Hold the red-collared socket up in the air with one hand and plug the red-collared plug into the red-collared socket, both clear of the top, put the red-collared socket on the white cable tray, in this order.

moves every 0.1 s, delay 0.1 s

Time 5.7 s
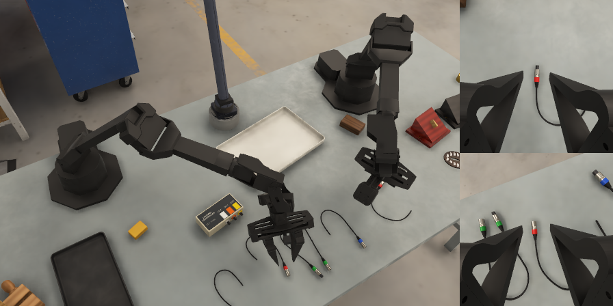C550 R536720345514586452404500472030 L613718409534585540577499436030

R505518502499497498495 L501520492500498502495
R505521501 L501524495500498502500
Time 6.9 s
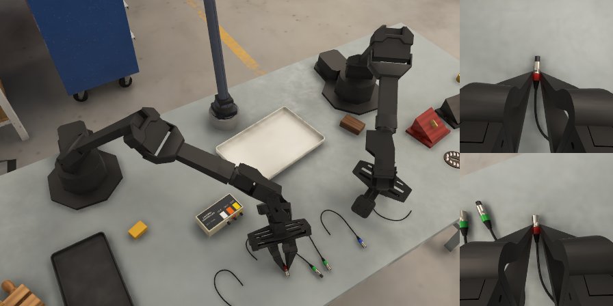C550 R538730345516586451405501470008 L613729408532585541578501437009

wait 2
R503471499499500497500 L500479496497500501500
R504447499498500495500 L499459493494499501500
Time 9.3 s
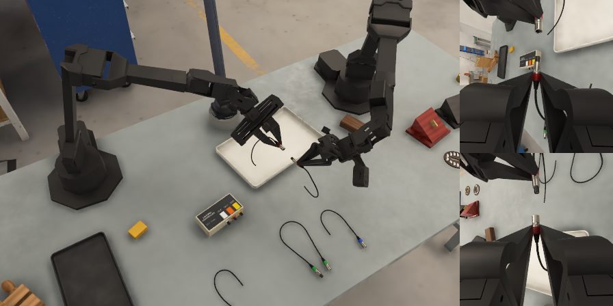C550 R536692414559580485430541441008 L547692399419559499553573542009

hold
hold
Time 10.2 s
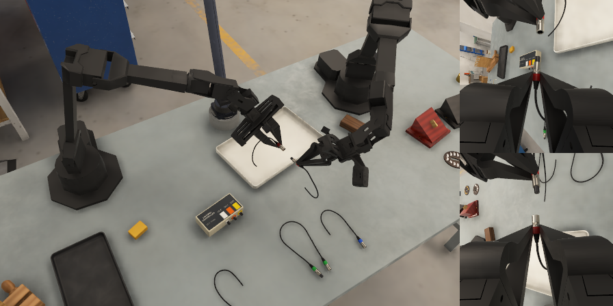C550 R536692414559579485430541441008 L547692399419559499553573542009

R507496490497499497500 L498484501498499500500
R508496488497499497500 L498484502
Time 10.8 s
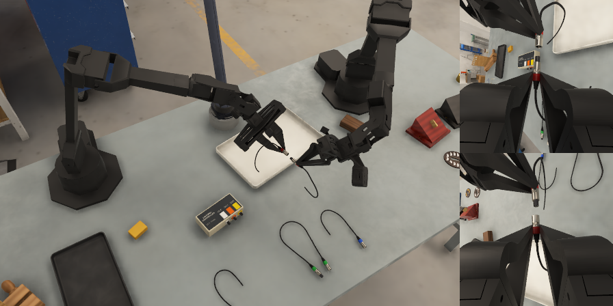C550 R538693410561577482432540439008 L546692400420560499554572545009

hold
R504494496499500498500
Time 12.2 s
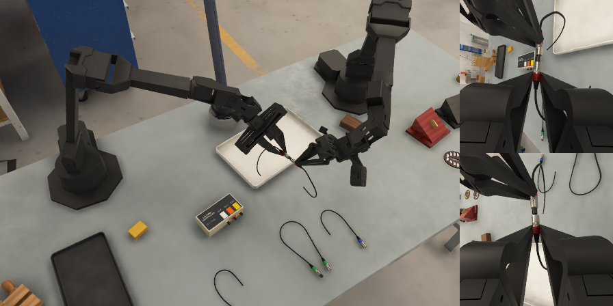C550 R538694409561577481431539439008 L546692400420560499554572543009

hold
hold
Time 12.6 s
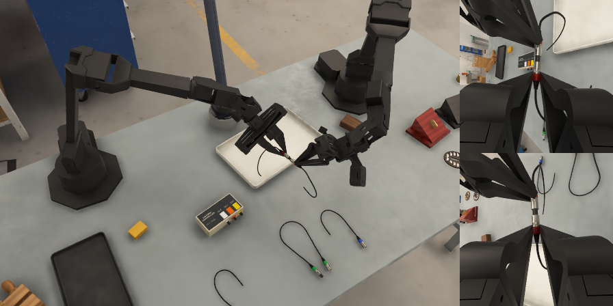C550 R538694408561576480431539439008 L545692400420561499554572543009

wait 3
R502489498
R502491496 L496482503
R503491491499501497500 L494483505496502502500
R504490487 L490483509496503502500
R504489481498502496500 L485483513496505502500
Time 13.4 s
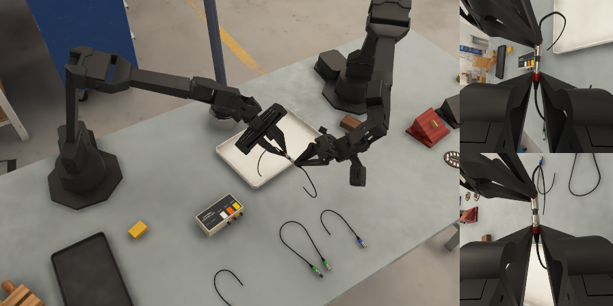C550 R539694408561576480431540439008 L545692400420560499554573542009

R505488474497503496500 L480484518497507502500
R505486468497504495500 L475483522497508502500
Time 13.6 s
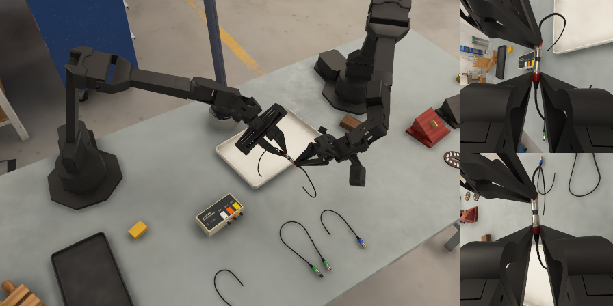C550 R539694408562576480431540439008 L545693400420560499554573542009

R505485463496504495500 L471483526498509502500
R504484462 L471483527
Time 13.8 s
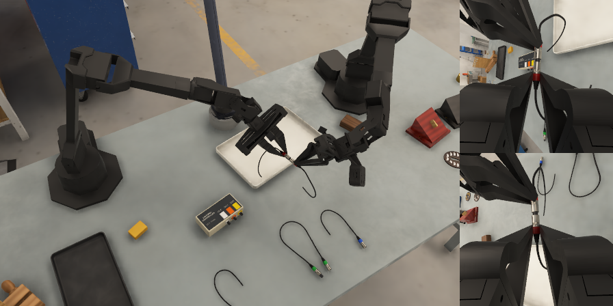C550 R539694408562576480432540439008 L545693400420560499554573542009

R503485466 L475483524
R502487478498503496500 L484483516497506502500
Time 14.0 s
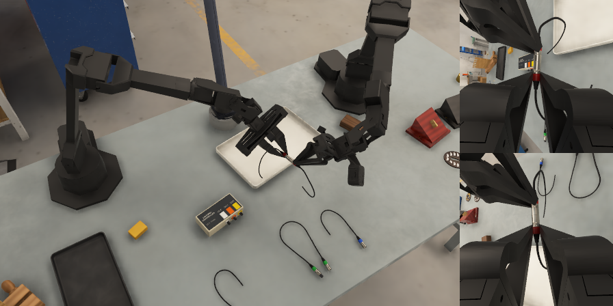C550 R539694407562576480432540438008 L545693400420560499555573541009

R501489490499501497500 L493483507496503502500
R501490493 L495483505496502502500
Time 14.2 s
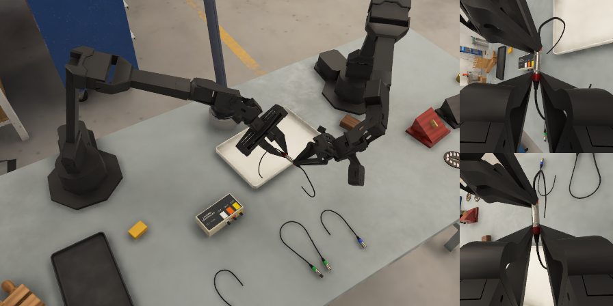C550 R539694407562576480432540438008 L545693400420560499555573541009

hold
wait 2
R500488498500500497500 L499484502496501501500
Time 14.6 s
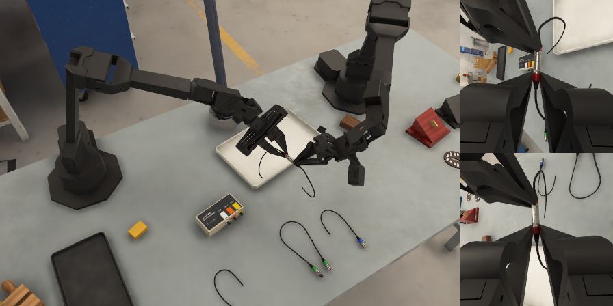C550 R539694407562576480432540439008 L545693400420560499555573541009

R500487502 L502484500496499501500
R499486506501499497500 L504485497
R499485509 L507486495496498501500
R499484510
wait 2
R499484506 L503486497
R500483502500500496514 L500486499497500501500
R500483501 L499486500
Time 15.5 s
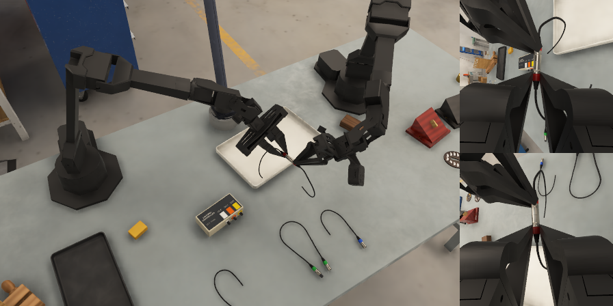C550 R539694408562576480432540439009 L545693400420560499555573541009

hold
hold
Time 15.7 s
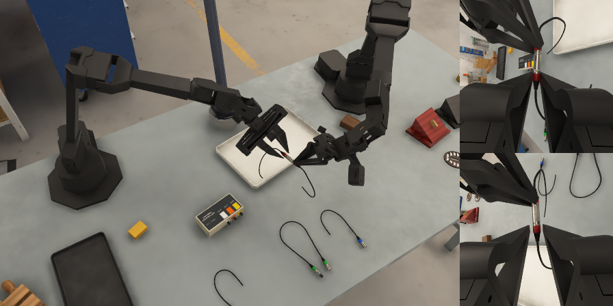C550 R539694408562576480432540439022 L545693400420560499555573541009

R499482500500500496516
R492474502
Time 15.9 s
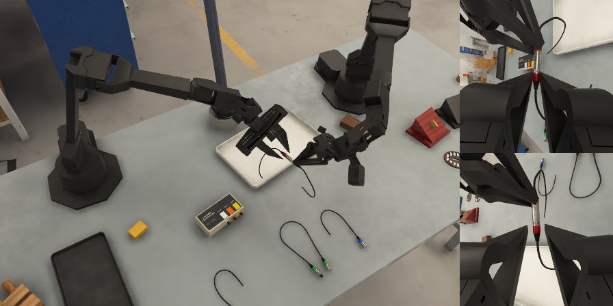C550 R539694408562576480432540439027 L545693400420560499555573541009

R483464504501500495500 L498485502
R470453504 L497482513497499501500
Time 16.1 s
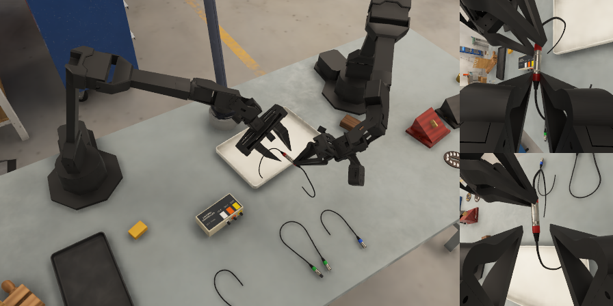C550 R538694408562576480432539439038 L545693400420560499555573541009

R459446503 L496478527499497501500
R448447499 L493476546506490499500
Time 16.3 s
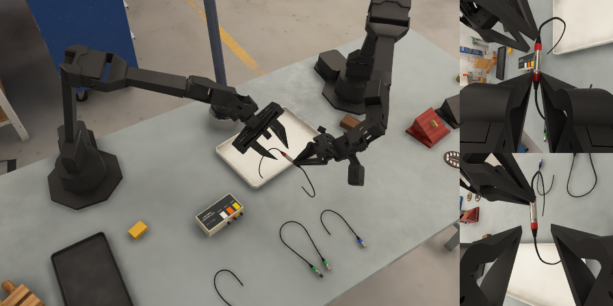C550 R534690408563575480432540439038 L545694402421561499555572542009

R441452495500500496500 L491476558515482496500
R442458494 L492481561524474494500
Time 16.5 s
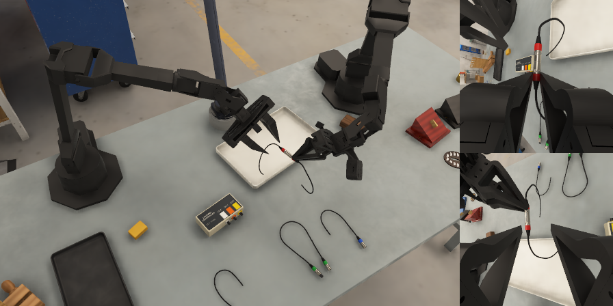C550 R526684408563575480432541439038 L544692409422562498553569549009

R447465493 L494487556529469492500
R457472493 L496492547530465491500
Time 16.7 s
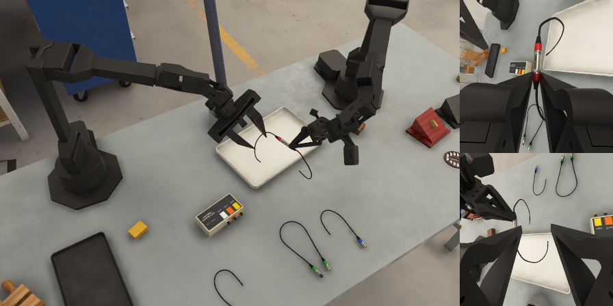C550 R518680407563575480432541439038 L543692418425566497547557568009

R467477494 L497495539530464491500
R478482496 L498497533528462491500
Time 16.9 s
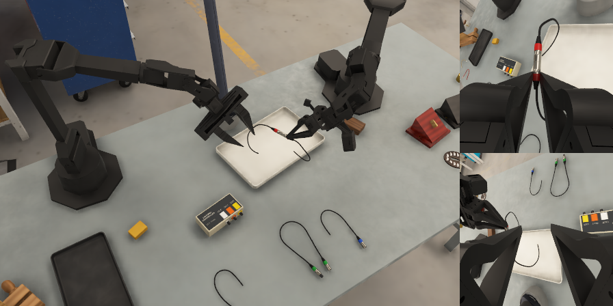C550 R512677407563575480432541439038 L542693425430571496534538586009

L499499530527461491500
L499501528525459492500
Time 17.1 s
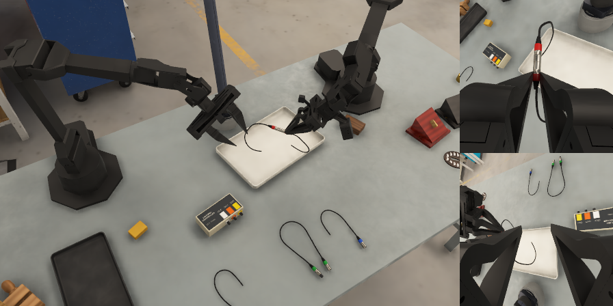C550 R509676406564575480432541439038 L542694430435576495516520597009

L498504526523458492500
L498512526519458493500
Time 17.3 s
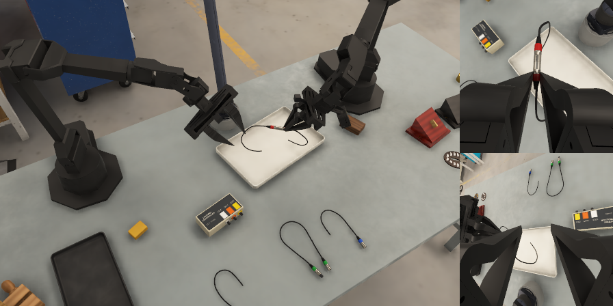C550 R508676406563575480432541439038 L542696435441581493493503600009

L497524526516461494500
L498544523511473496500
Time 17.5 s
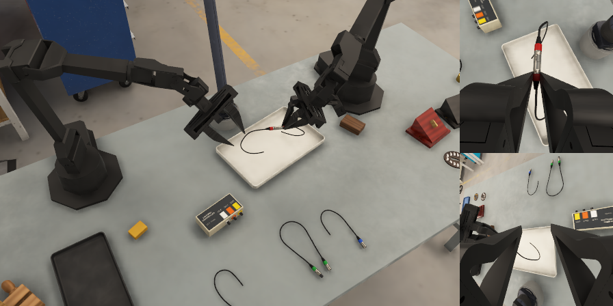C550 R508676406563575480432541439038 L542700439448585491468491594009

L499561519506485497500
L501566513503494498500
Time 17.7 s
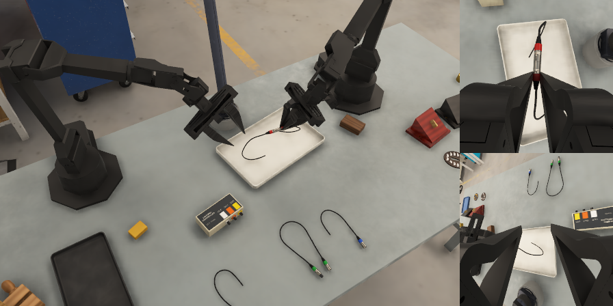C550 R508676406563575480432541439038 L542707442451586488454486588009

L502561509502498498500
L502545505
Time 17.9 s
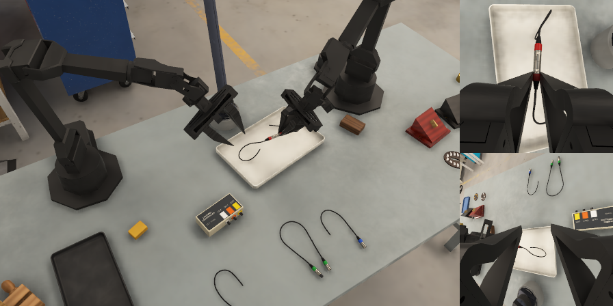C550 R508676406563575480432541439038 L542718444453587489452485587009

L501531502
L500520501
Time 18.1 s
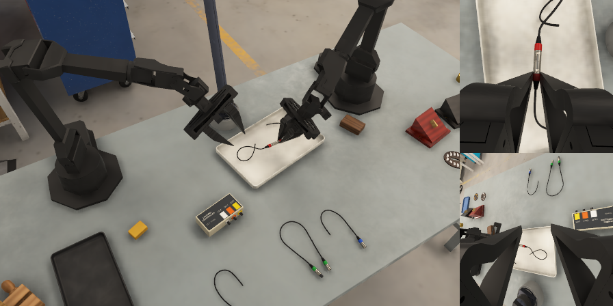C550 R508676406563575480432541439038 L542725445453588489452485587009

L499513500
hold
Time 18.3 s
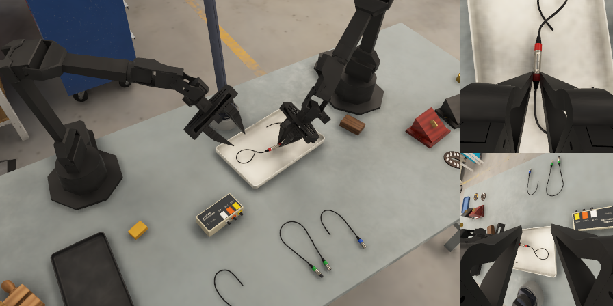C550 R508676406563575480432541439038 L542728445453588489452485586009

hold
hold
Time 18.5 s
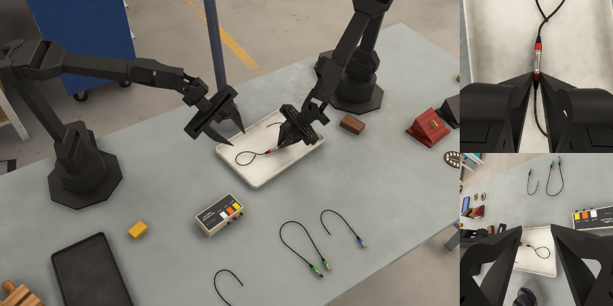C550 R508676406563575480432541439038 L542729445453588489452485586009

hold
L499493497498500501500
L498485495496500503510
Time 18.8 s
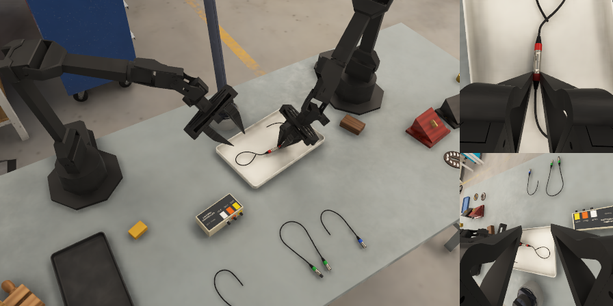C550 R508676406563575480432541439038 L542729445453588489451485586009

L498484494
hold
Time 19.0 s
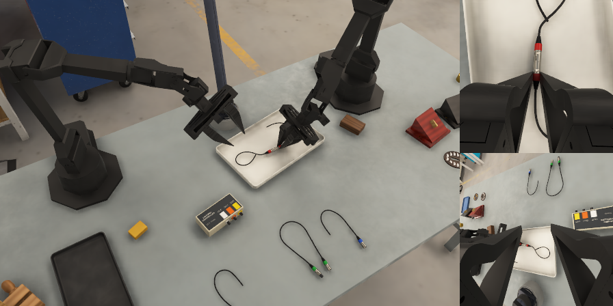C550 R508676406563575480432541439038 L542729445453588489452485586016

hold
L498485495
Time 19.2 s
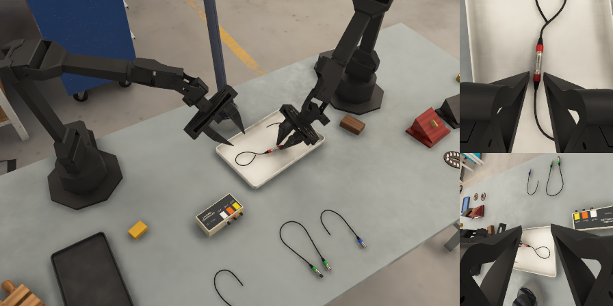C550 R508676406563575480432541439038 L542728444453587488452485586019

L497480495
L497473495496500503520
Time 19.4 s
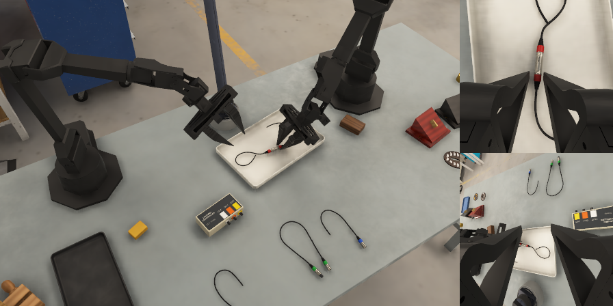C550 R508676406563575480432541439038 L542728444453587488452485586019

L497464496496500504500
L498457496496501505500
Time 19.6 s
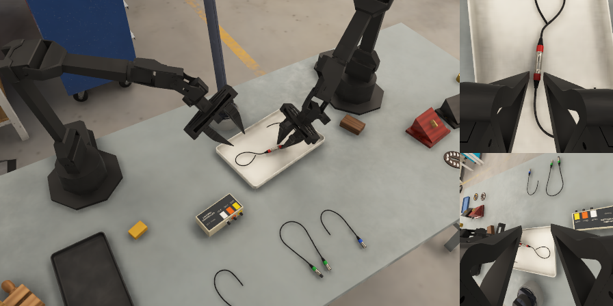C550 R508676406563575480432541439038 L543726445453587488451485586024

L501448497
L504440497497501505500
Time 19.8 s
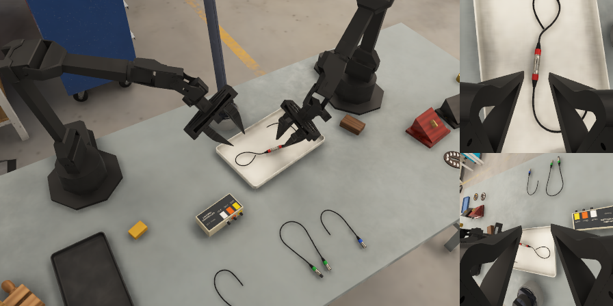C550 R508676406563575480432541439038 L543722445452587489452485586039

L508434498496500503500
L512431499496500501500
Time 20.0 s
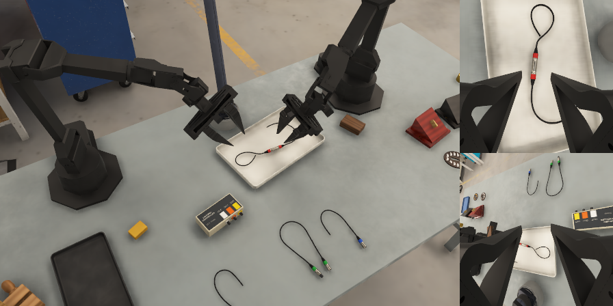C550 R508676406563575480432541439038 L544715445451586489453484586039

L513438501495499500500
L511448501
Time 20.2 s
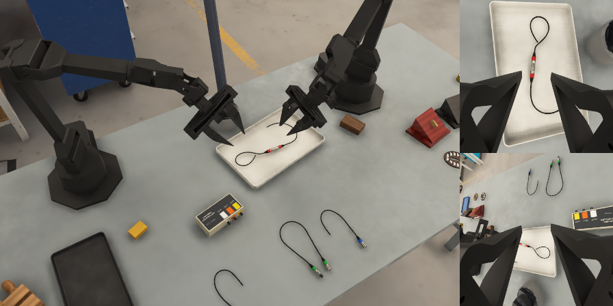C550 R508676406563575480432541439038 L546706446451587489452484586039

L507462500
hold
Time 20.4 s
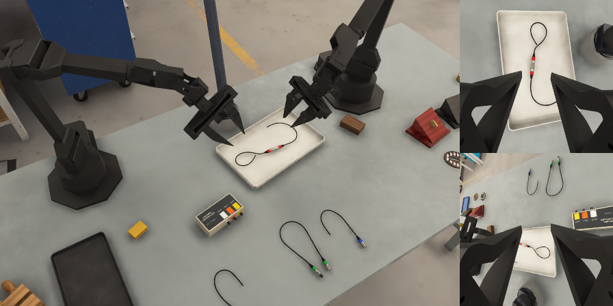C550 R508676406563575480432541439038 L548700447452587488452485586039

R497487499
L500485497
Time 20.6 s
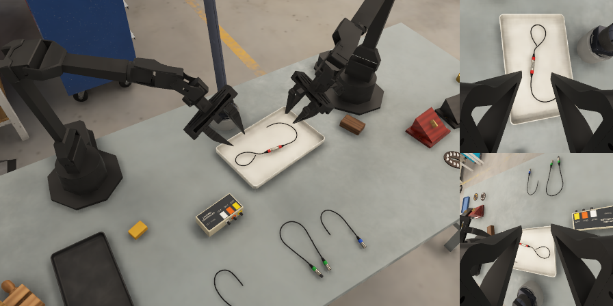C550 R508676406563575480432541439038 L548698447453587488452486586039

hold
hold
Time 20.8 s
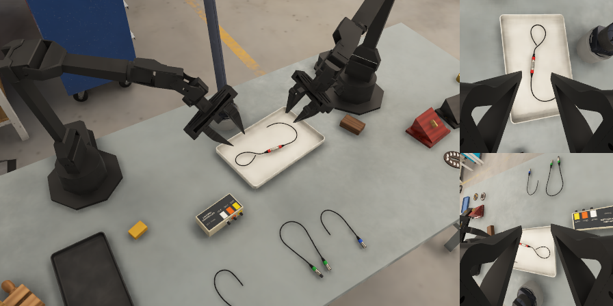C550 R508676406563575480432541439038 L548698447453587488452486586039

hold
hold
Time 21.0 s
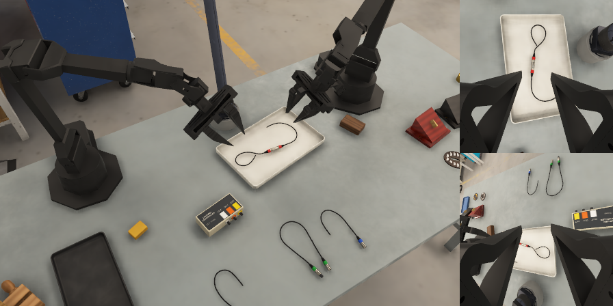C550 R508677406563575480432541439038 L548698447453587488452486586039

hold
hold
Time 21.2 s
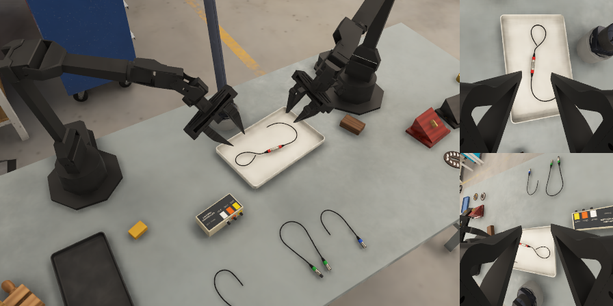C550 R508677406563575480432541439038 L548698447453587488452486586039

hold
hold
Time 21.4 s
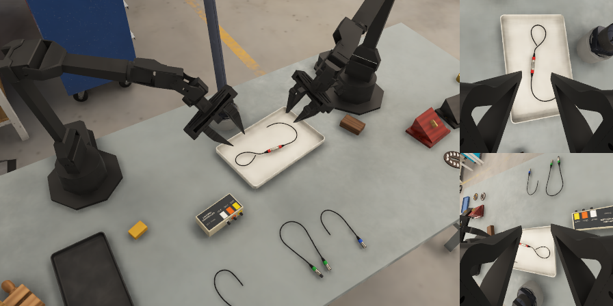C550 R508677406563575480432541439038 L548698447453587488452486586039

done
